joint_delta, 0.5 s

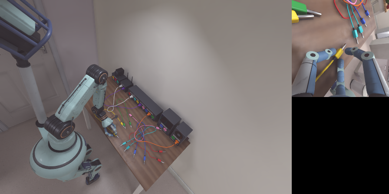R joints -16 42 140 90 -52 74, 280 -106 821, 12 -76 -64, -82 -43 37, 27, tips 0 -21 147, 19 11 147, -18 12 147. Torso joints 269. Base. Camera -31 -554 1889, 56 41 -72, 72 -67 18

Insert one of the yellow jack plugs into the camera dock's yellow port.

R500505498498501502473t500516494i482490492m519488492
